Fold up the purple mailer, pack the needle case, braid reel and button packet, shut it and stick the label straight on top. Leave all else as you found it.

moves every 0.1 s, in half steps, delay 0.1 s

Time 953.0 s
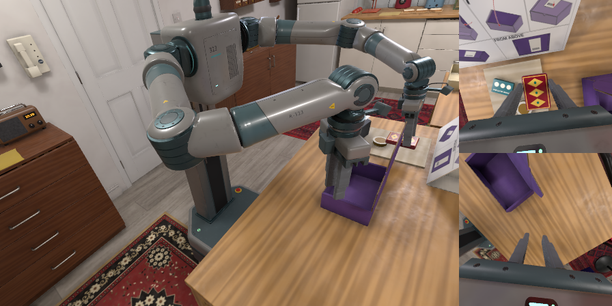C536 R551617363500600500511500401035e464562353 L653649450512599491436500423069e617563533

L358484496e505494527
L356486488e502496511
L358488476502498502500e499496494
L369490450
L385492422
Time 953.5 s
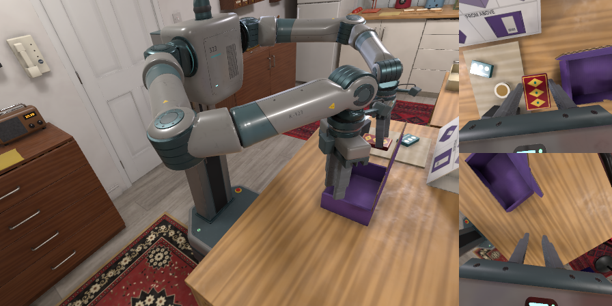C536 R551617363500600500511500401035e465562353 L626646448511599491437500422069e617560536

L404492397
L417496384
L426496379e466508393
L433500385e463504399
L444510401e465510418
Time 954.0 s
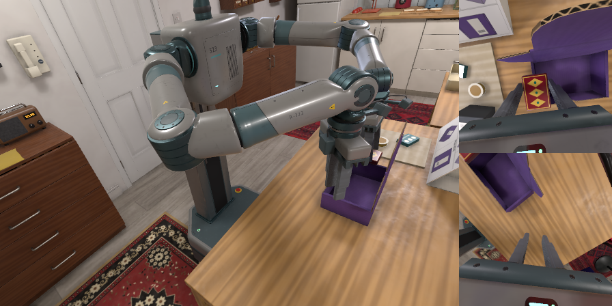C536 R551617363500600500511500401035e465562353 L608645427510599492437500422069e613561515

L456526422
L471554449
L483578472
L492598490
L495606497
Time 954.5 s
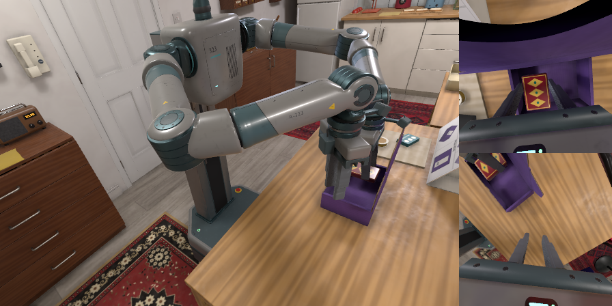C536 R551617363500600500511500401035e465562353 L602651414510599492437500422069e606566500

L496596499
L496578499e493544507
L496550499
L498526500498500498512
hold
